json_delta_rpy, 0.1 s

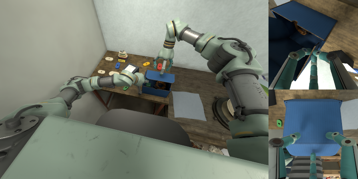R 563 -76 239, -28 1 -96, -50 -85 14, 80, tips 0 -48 146, 42 24 146, -42 24 146. L 524 26 151, 60 -39 -70, -47 54 -70, 2, tips 0 7 146, 10 -6 147, -8 -2 146. Base. Camera 95 15 689, 52 11 -85, 21 -98 0

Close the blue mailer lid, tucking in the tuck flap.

{"right": {"position": {"x": -1.2, "y": -0.3, "z": -2.7}, "rotation": {"roll": -0.1, "pitch": -0.7, "yaw": 0.0}, "grip": 0.56}, "left": {"position": {"x": -6.7, "y": 7.9, "z": 7.8}, "grip": 0.04, "thumb": {"thumb_x": 0.0, "thumb_y": 1.4, "thumb_z": 0.0}, "index": {"index_x": 1.1, "index_y": -1.0, "index_z": 0.1}, "middle": {"middle_x": -0.9, "middle_y": -0.8, "middle_z": 0.2}}}
